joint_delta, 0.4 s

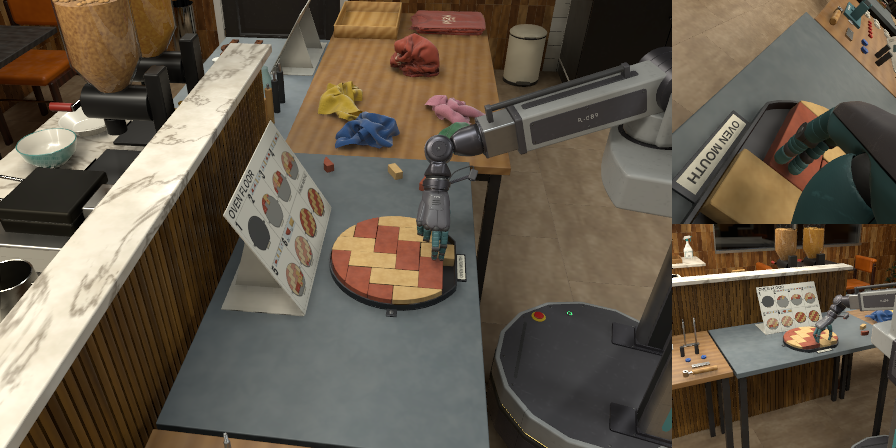R joints -24 73 55 39 -70 -92, 479 311 844, 0 0 -100, -23 97 0, 62, tips 15 6 122, 23 83 123, 7 83 123, -8 29 64, -17 31 56. Torso joints 700. Base. Camera 280 1451 1745, 30 -75 -59, -93 -36 -2

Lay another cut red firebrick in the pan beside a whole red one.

R505515497497488510504t500500499i500502500m500503500r499501512l500501513 B500500500
